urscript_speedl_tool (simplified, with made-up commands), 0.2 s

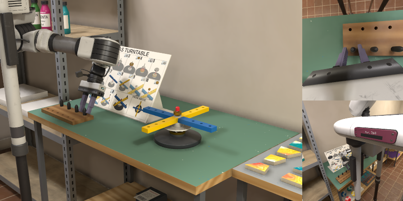R -288 565 1743, -30 87 -40, -81 -1 59, 32. Base. Camera 603, 0 29 96, 100 2 0

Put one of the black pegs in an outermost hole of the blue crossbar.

speedl(in_tool([-0.007, -0.001, 0.010, 0.00, 0.00, 0.00]), a=5)
rq_move(181)
set_base([0.000, 0.000, 0.00])
